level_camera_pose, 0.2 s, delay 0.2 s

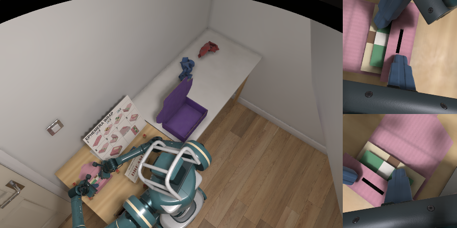R -449 1626 475, -55 84 -5, -13 -3 99, 0. L -457 1612 394, 30 87 39, 79 0 -61, 0. Base. Camera 2461, 2 86 50, 100 -2 0
R388906369445584495487497599000 L386903349530587539579500439000 B500500500

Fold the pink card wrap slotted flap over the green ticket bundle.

R389901369447585494484497599000 L386903349531587539579500439001
